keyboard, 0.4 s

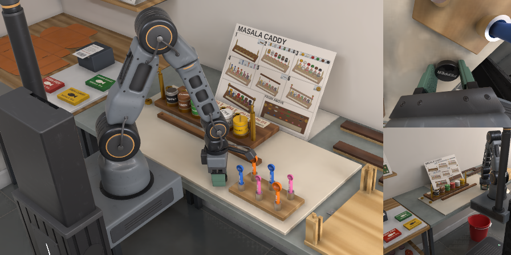R -13 1068 1347, 1 100 0, -11 0 -99, 47. Base. Camera 1096, -5 55 83, 100 9 0

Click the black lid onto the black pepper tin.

> a18 r39 w54 x10
